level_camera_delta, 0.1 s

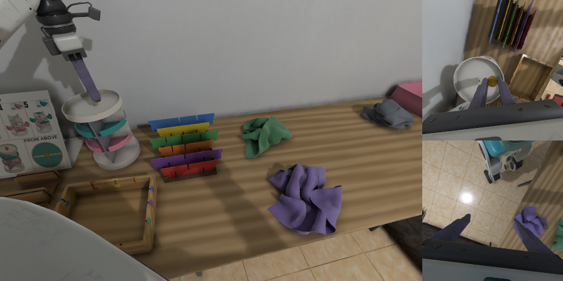R 368 239 -2, 0 100 0, -46 0 89, 128. L -356 276 495, 1 100 0, 61 -1 -80, 28. Base. Camera 583, 0 69 72, 100 0 0

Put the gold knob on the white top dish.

R500500500 L469508521501488501472 B500500500
